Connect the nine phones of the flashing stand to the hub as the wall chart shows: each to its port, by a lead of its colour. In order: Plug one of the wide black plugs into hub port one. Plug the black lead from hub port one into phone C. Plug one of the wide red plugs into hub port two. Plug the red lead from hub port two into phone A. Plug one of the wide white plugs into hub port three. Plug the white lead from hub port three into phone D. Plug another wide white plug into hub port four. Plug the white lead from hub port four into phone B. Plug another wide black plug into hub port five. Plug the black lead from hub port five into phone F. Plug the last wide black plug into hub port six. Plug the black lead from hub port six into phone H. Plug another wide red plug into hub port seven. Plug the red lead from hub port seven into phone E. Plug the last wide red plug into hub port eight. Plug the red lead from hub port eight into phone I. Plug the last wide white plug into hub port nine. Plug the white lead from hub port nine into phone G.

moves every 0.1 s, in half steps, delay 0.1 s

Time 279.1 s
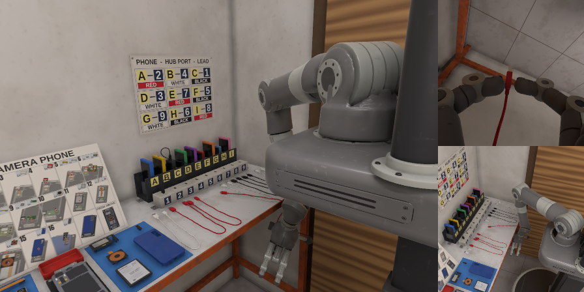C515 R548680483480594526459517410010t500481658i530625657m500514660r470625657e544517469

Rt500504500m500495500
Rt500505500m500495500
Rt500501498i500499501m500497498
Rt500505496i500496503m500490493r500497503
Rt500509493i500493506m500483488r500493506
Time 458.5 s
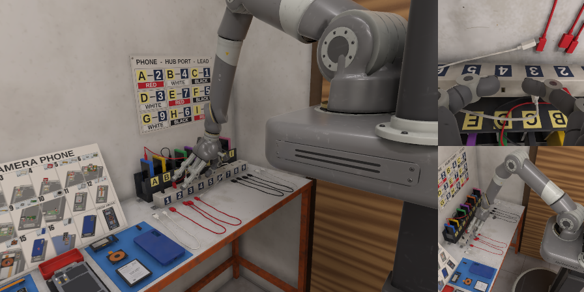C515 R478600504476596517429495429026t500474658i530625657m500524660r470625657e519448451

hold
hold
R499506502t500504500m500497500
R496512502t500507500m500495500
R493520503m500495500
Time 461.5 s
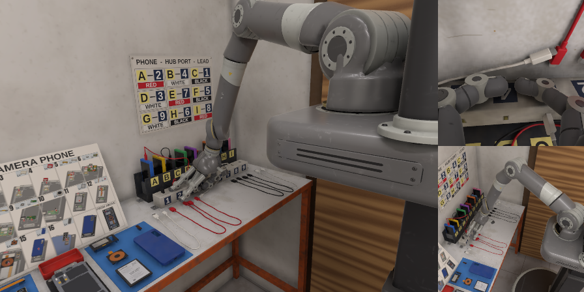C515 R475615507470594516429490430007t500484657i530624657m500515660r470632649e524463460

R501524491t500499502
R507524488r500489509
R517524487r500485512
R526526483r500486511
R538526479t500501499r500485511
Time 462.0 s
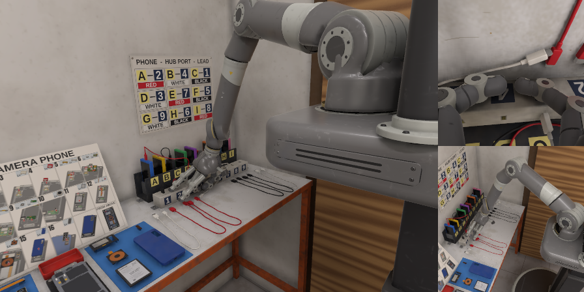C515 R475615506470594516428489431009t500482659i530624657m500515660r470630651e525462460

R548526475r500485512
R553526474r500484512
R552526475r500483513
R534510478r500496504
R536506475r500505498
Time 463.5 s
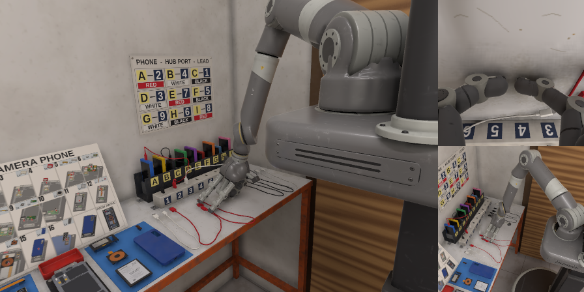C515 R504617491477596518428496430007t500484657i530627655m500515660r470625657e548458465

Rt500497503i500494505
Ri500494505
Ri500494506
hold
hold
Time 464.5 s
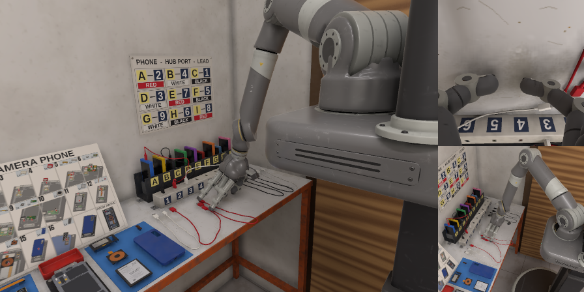C515 R502613492477596518429496430029t500470660i530619661m500522660r470625657e547455464

R493444503t500504498i500505496m500501500
R499436502i500505496
R499434502t500502500
R500446500
R500462500
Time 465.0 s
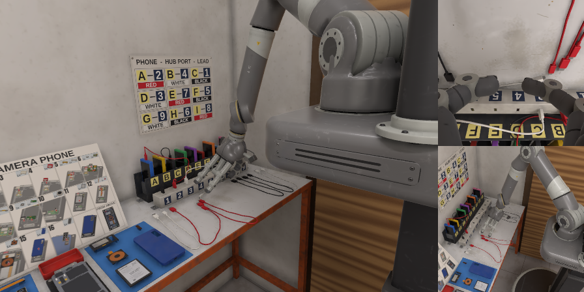C515 R501597493477595519429497430027t500473658i530625657m500524660r470625657e543440455

R498480499
hold
hold
hold
R500500500500504500500
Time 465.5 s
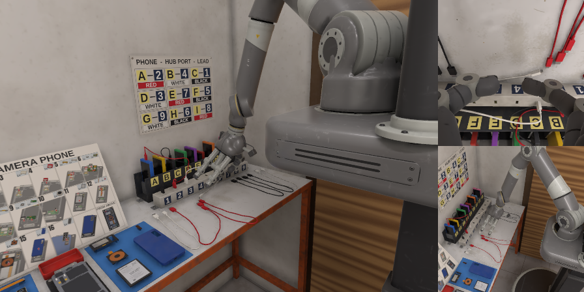C515 R501593493477596519429497430027t500473658i530625657m500524660r470625657e542435452

R501500498497508501500
R500498496496514500500
R500498496494522499500
R500498493492528498500
R501498491490532497500
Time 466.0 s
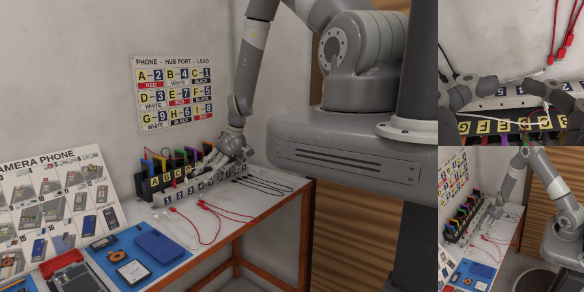C515 R501593492480596518420494441027t500473658i530625657m500524660r470625657e538435450

R502498492490534497500
R501496491492534498500
R501496491492534498500
R502498489492534498500e433502464
R501498491493536496500e429504462
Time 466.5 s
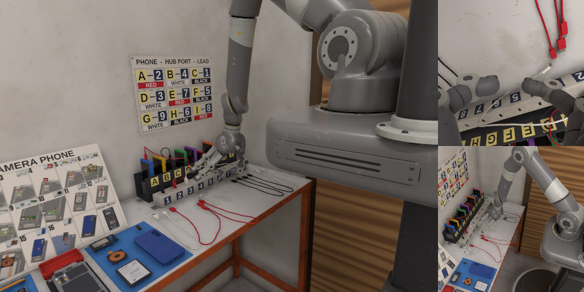C515 R502592489487598515405492471027t500473658i530625657m500524660r470625657e524433444

R501498491494536494500e436506464
R502498492494534494500e440510464
R502498492495534497500e443512463
R501498491495534497500e445514463
R501498491496534495500e447516464
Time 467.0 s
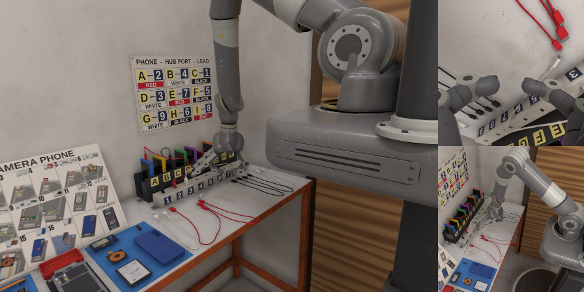C515 R502591487495599512400494506027t500473658i530625657m500524660r470625657e508435434

R501498491497534493500
R501498491497534493500
R500500493498534496500
R499498495498534499500
R498498496498534499500
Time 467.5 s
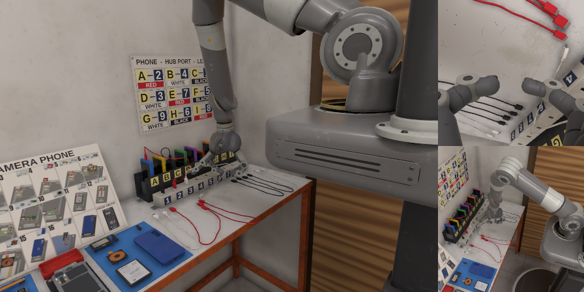C515 R502591485502600510408498539027t500473658i530625657m500524660r470625657e495439424

R494500499497534501500
R489500498498534503500
R491502499498536503500
R493500500498536503500e480518486
R488500500498534503500
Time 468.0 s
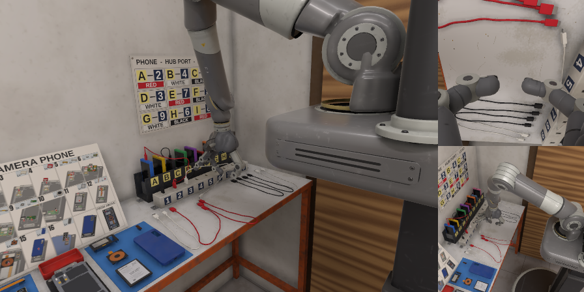C515 R500591484503600506427498569027t500473658i530625657m500524660r470625657e489443420

R488500500498534503500
R490500501499534502500
R490500501499534502500
R490500501498534503500
R488500500498534503500
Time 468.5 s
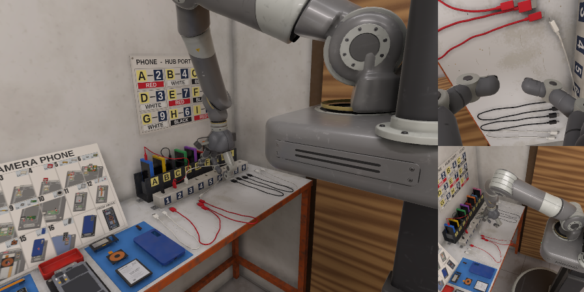C515 R497591484503600504454498589027t500473658i530625657m500524660r470625657e484448417

R490500501498534503500
R491500499499534502500
R491500499499534502500e484516488
R488500500498534503500e486518489
R490502501498534503500e490516494
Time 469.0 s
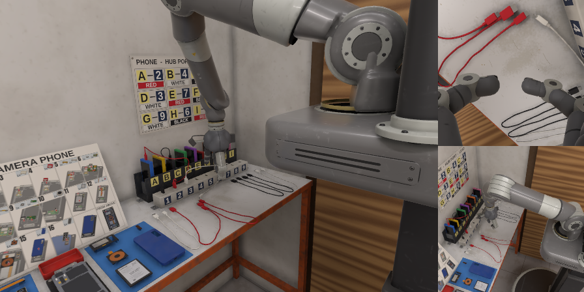C515 R494590484501600502487498599027t500473658i530625657m500524660r470625657e481451414

R489502503497534501500
R485504505497536501500
R486508508500536500500
R484510511502534501500
R484512511500534500500
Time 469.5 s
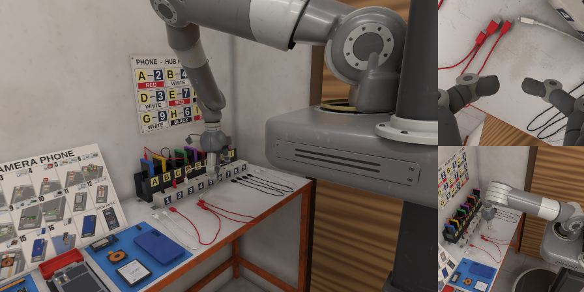C515 R491592486500600500522500598027t500473658i530625657m500524660r470625657e478457412

R483512513500534500500
R481512512500534500500
R480512514502536501500
R483512513502536501500
R483512513500534500500e490530497
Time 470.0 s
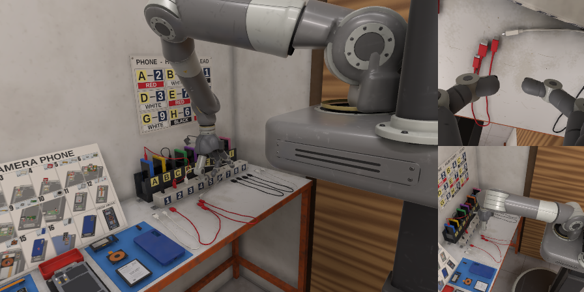C515 R485595489500600500554500584027t500473658i530625657m500524660r470625657e474465412

R482512515500534500500e490534497
R483512513500532500500e492530498
R489506507502520501500e495516497
Re498504499
hold
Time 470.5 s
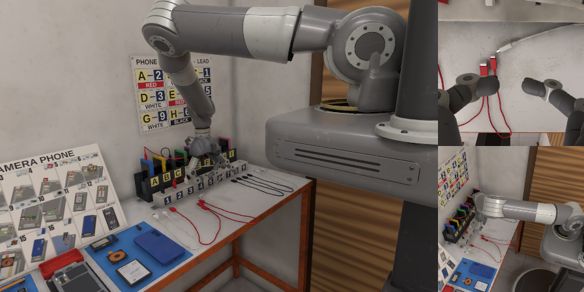C515 R482598492500600500574500567027t500473658i530625657m500524660r470625657e472473411

hold
R492504505499514502500
R484510511500530500500
R483514513500534500500
R483516513500532500500
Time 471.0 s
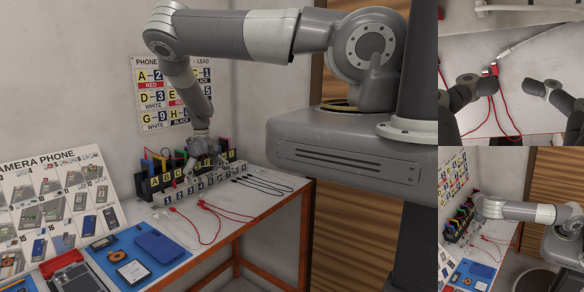C515 R479599494500600500583500556027t500473658i530625657m500524660r470625657e472475411

R488524512500526500500
R491530507500520500500
R493532503502512501500e497532501
R496532502502506501500e498528499
R499526502e501518503
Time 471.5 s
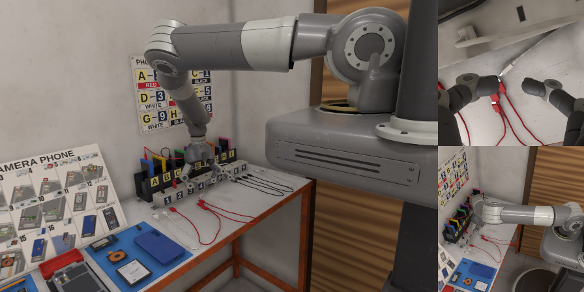C515 R477607496500600500592500538027t500473658i530625657m500524660r470625657e471484412

R500516500e501510503
Re498508499
R501502498
hold
hold
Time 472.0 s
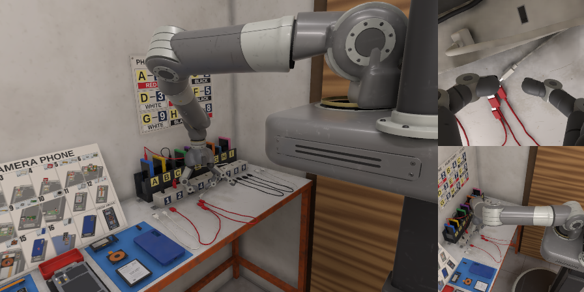C515 R476610496500600500593500538027t500473658i530625657m500524660r470625657e471487413

R499504502
R499510502
R500518500
R500522500
R502522501
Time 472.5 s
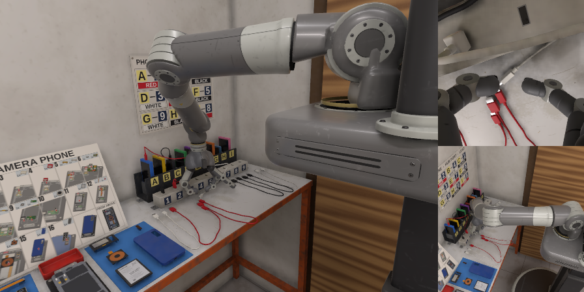C515 R476613496500600500593500538027t500473658i530625657m500524660r470625657e471489413

R501520503
R499516502
R498510499
hold
hold
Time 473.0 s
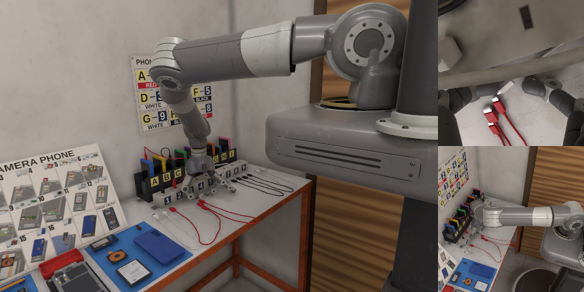C515 R476618496500600500593500538027t500474658i530625657m500524660r470625657e472493415

Rt500504500m500496500
Rt500505500m500495500
Rm500495500
Rt500504500m500495500
Rt500503500m500495500
Rt500503500m500495500
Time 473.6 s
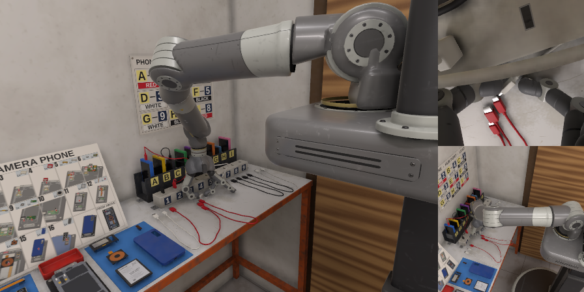C515 R476618496500600500593500538017t500478658i530625657m500519660r470625657e472493414

Rt500504500m500495500
Rt500504500m500495500
Rt500504500m500495500
Rt500501498m500497498
Rt500506496i500497503m500489493r500497503
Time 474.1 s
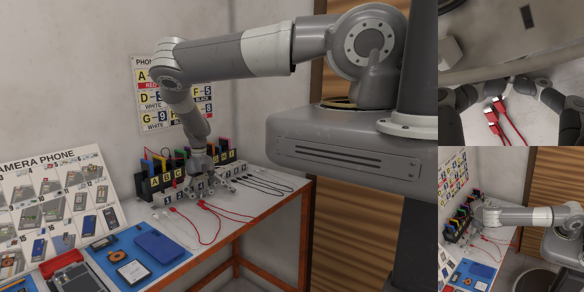C515 R476617496500600500593500538007t500482659i530625657m500512661r470625657e472493414

Rt500511493i500493506m500482488r500493506
Rt500512492i500491508m500481487r500491508
Rt500513493i500492507m500481488r500492507
Ri500492506m500481489r500492506
Ri500491507r500491507
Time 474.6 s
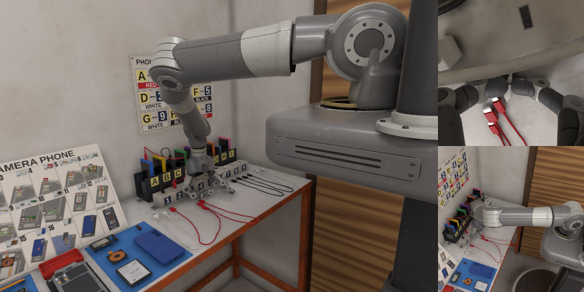C515 R476617496500600500593500538002t500484656i530618663m500509658r470618663e472493414

Rt500512494i500492506r500492506
Ri500507494r500507494
Ri500511491r500511491
Ri500510492r500509492
Ri500508493r500508492
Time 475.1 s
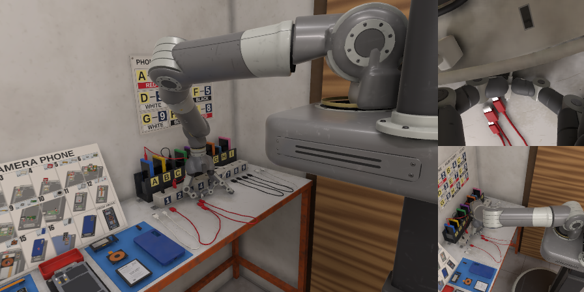C515 R476617496501600501593499538001t500485656i530618663m500510659r470618663e472493414

Ri500506495
Ri500502498r500500501
Rr500496504
hold
hold
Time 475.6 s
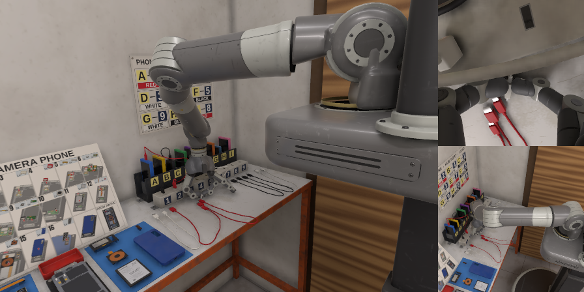C515 R476618496500600500593500538001t500485656i530624657m500510659r470624657e472493414

hold
R500492500
R500484500
R500476500
R500470500
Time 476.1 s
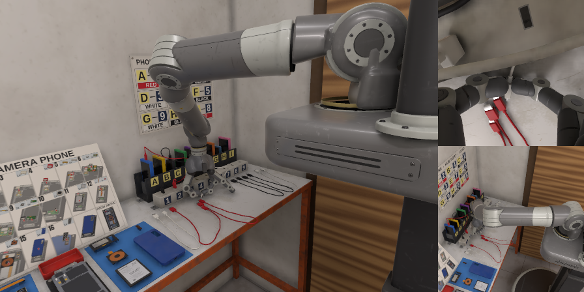C515 R476616496500600500593500538001t500485656i530623658m500510659r470621660e472491414

R500464500
R500464500
R502478501
hold
hold
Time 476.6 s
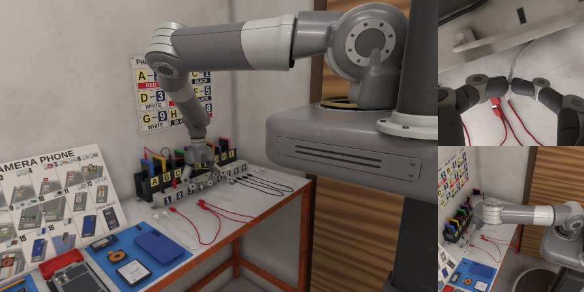C515 R476607496500600500593500538001t500485656i530623658m500510659r470621660e471485413

hold
R505492496e497500493
R510484492
R515472486
R523462481
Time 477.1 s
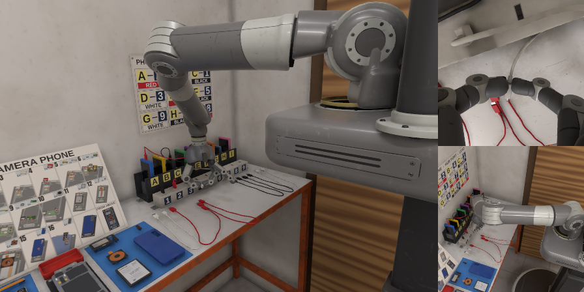C515 R477606495500600500593500538001t500485656i530623658m500510659r470621660e471484412

R532452477
R535446472
R532448475
R527458479
R520470486
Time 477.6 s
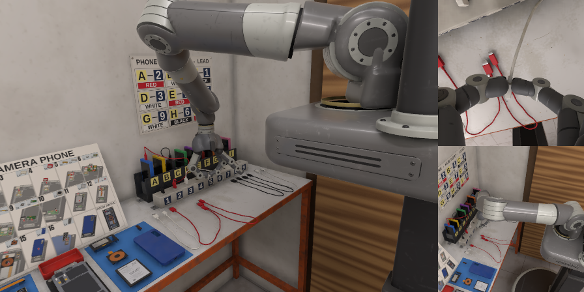C515 R485593489500600501593500538001t500485656i530623658m500510659r470621660e471471406

R512482491
R505492496e499500495
hold
R500500500
hold
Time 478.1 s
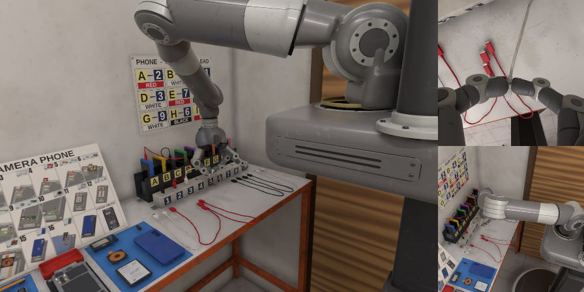C515 R488588486500600500593500538001t500485656i530623658m500510659r470621660e471467404

hold
R503500499
R504500498
R508500495500502500500e503488502
R511500493e505484503
R516498489500502500500e509478505
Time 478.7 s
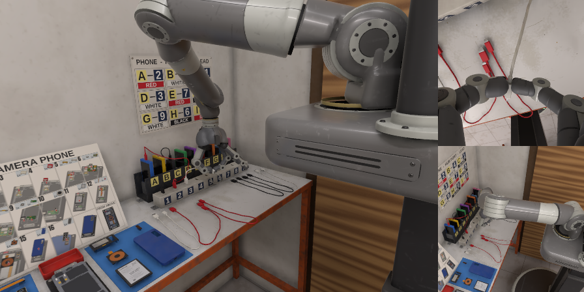C515 R489588486500600500593500537001t500485656i530623658m500510659r470621660e471466405

R518498485500504500500e510472506
R519498484e512470507
R520498482500504500500e513466505
R521496480e516462508
R522494478500502500500e520458510
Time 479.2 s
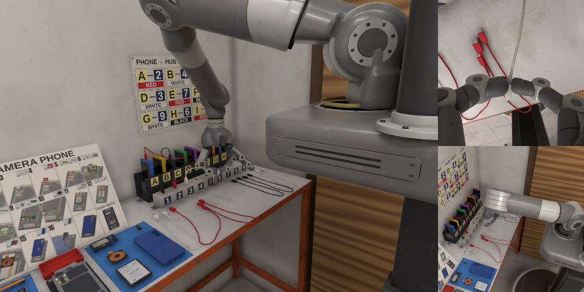C515 R494588482500600500594500534001t500485656i530623658m500510659r470621660e474458406

R521492477500502500500e524454510
R519490476e529450510
R520488475500502500500e532448512
R518486474e535446512
R515484474500500500500e539446512
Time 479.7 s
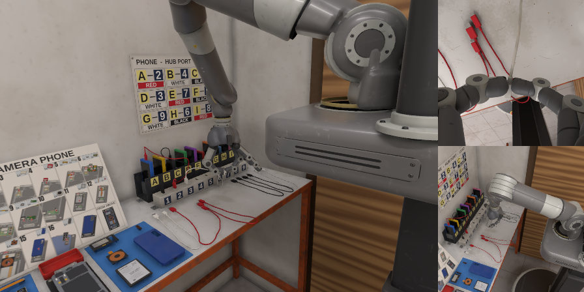C515 R500586475499600501594500533001t500485656i530623658m500510659r470621660e482445409

R515482474500496500500e544444512
R515480474500496500500e550444514
R514476476500496500500e554444511
R512470477500494500500e556444508
R511466478500492500500e560444506
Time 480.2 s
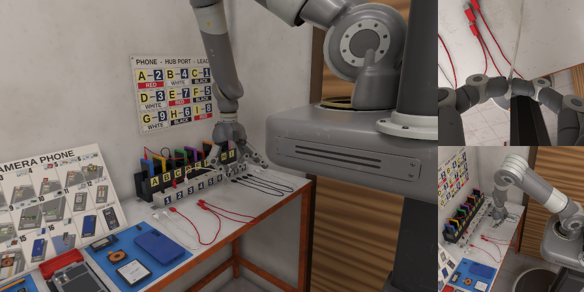C515 R504580468499600502594500535001t500485656i530623658m500510659r470621660e495429413

R509464482500490500500e562448502
R509460485500488500500e563452500
R509458489500486500500e560454497
R507458492500486500500e558460493
R508458495500488500500e556464492
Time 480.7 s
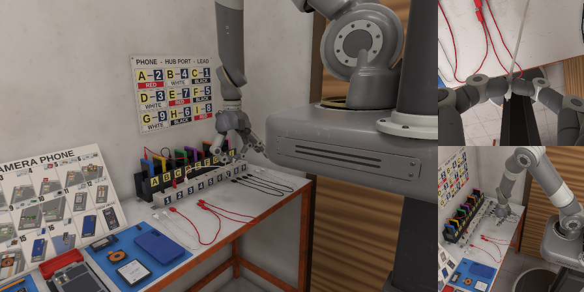C515 R507569464498600503589500545001t500485656i530623658m500510659r470621660e512414413

R507456500500486500500e555468491
R508456502500486500500e552470491
R509456505500486500500e552474491
R507456509500486500500e550478490
R507460509500488500500e545482492
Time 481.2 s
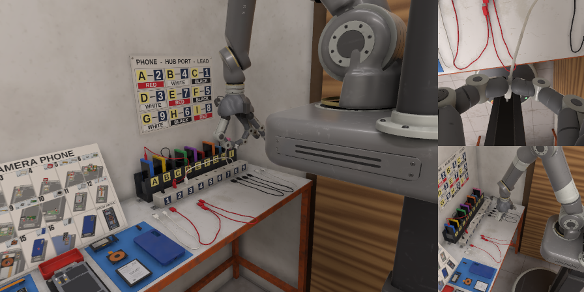C515 R509557464498600504582500557001t500485656i530623658m500510659r470621660e528405410

R507464509500488500500e539484493
R504468509500490500500e532488493
R505470508498492499500e527492493
R505474508499492502500e525492494
R505478508499492502500e520492493
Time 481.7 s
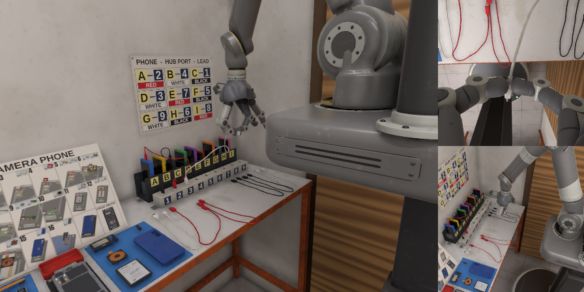C515 R511547466498600504576499565001t500485656i530623658m500510659r470621660e539401407

R503478507500494500500e517494494
R501482505500496500500e515496495
R502486504500496500500e511496497
R502490504500496500500e508498498
R501492503
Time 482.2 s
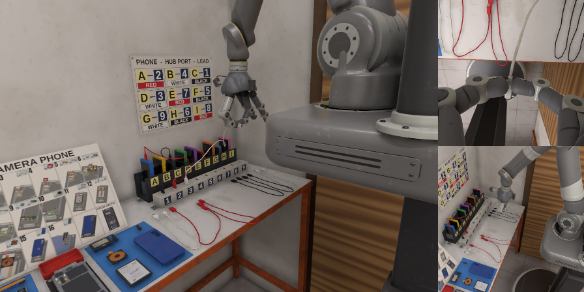C515 R512542468497600504572500570001t500485656i530623658m500510659r470621660e543399406

hold
hold
hold
R507508500500504500500
R513518498502508501500
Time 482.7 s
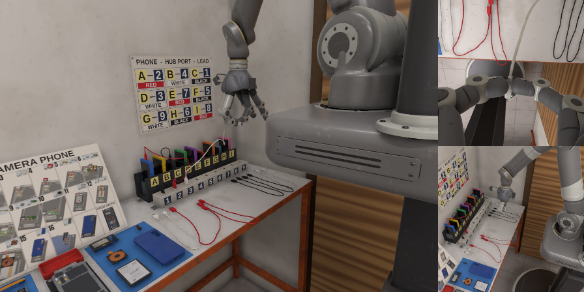C515 R512541468496600504572500570001t500485656i530623658m500510659r470621660e544399405

R519534495503516502500
R527548493505522503500
R534558490507528504500
R539566489507532504500
R541572490507532504500
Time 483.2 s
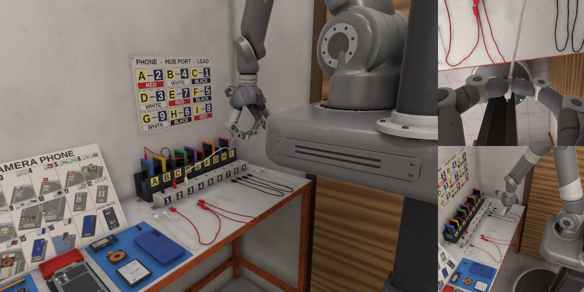C515 R519553466495600508584500554001t500485656i530623658m500510659r470621660e542401410

R539574489507528504500
R537576485505522503500
R535580481503518502500
R533582480504514500500
R531584479503508499500
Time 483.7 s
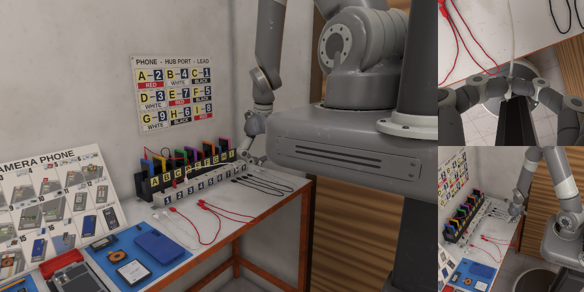C515 R530575462495599513594500533001t500485656i530623658m500510659r470621660e541410427

R528580480503504502500
R526574480504502505500e528568578
R523564486508496507500e536566568
R516554489513490510500
R511544490518486513500
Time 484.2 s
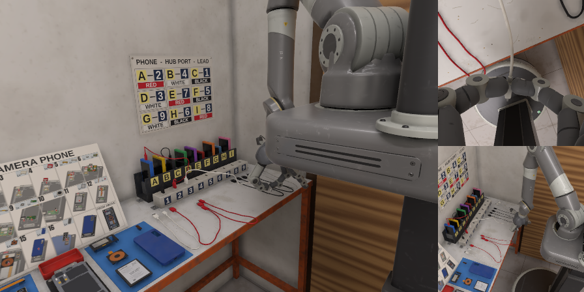C515 R537596458492598518594502533001t500485656i530623658m500510659r470621660e547428448

R506534494520482517500
R505530496522480518500
R503530495525478517500
R503532495526478515500
R504532498526480515500
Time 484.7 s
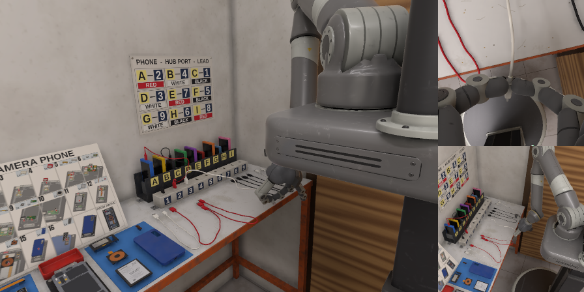C515 R538606456473590534586507550001t500485656i530623658m500510659r470621660e566447462

R504532498527480514500
R505530496527480514500
R505532496528482515500
R505532496529484513500
R507536497526484511500
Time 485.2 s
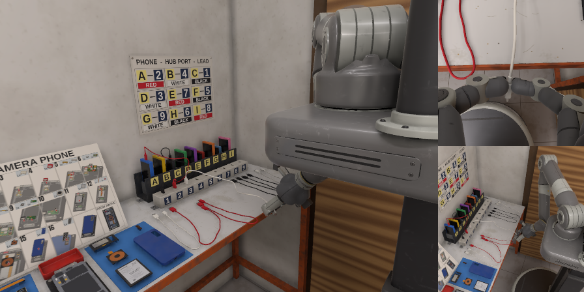C515 R538614456455575548575502566001t500485656i530623658m500510659r470621660e584473467

R504540498524486510500e535592496
R504546498519490507500
R501554498514494504500
R500560500508496502500
R499562502
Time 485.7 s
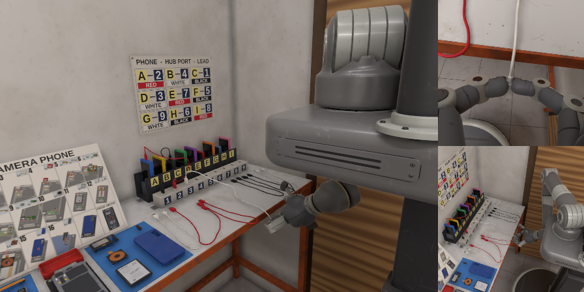C515 R539627456445562556567494574001t500485656i530623658m500510659r470621660e593497465

R493560508
R488556512e481548496
R486546515e478536498
R486536515e481524500
R488524512e486516501
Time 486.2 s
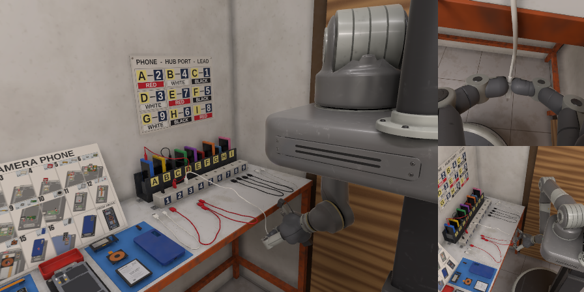C515 R536642459444561556567494574001t500485656i530624658m500510659r470621660e590512464

R491516507e491512499
Re496506500
hold
R500500500
hold
Rt500509496i500501499m500485492r500501499
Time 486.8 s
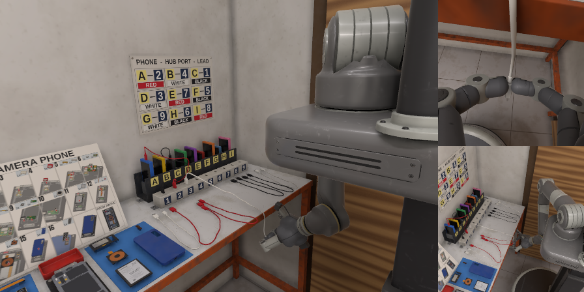C515 R534645460444562556567494574001t500485656i530624658m500510659r470621660e588514464

Rt500503499m500494498
Rt500499500i500501500m500501500r500500501
Rt500498500m500502500
Rt500497499i500501499m500503499r500499501
Rt500496499m500503499
